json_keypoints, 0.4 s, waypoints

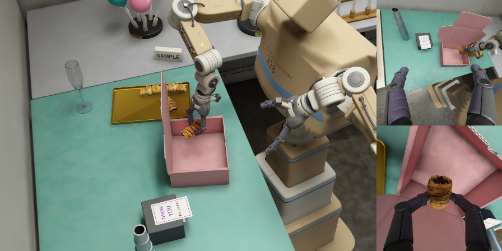R 381 -130 132, 28 0 -96, -8 100 -3, 26, tips 0 -22 146, 0 21 146. L 308 241 451, 48 -47 -74, -42 -87 27, 126, tips 0 75 146, 0 -74 147. Base. Camera 902 1130 1628, -25 -63 -73, -90 44 -7
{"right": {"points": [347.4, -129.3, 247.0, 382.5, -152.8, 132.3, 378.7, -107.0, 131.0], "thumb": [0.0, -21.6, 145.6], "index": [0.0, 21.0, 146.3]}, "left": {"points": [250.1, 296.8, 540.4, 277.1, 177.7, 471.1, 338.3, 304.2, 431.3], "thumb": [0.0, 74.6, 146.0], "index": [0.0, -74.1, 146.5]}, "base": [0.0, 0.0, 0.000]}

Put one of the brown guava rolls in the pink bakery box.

{"right": {"points": [365.4, -112.9, 238.7, 403.1, -126.6, 124.5, 400.2, -95.6, 124.1], "thumb": [0.0, -19.2, 145.0], "index": [0.0, 17.1, 145.3]}, "left": {"points": [249.9, 296.6, 540.4, 276.9, 177.4, 471.1, 338.2, 304.0, 431.4]}, "base": [0.2, -0.2, 0.000]}
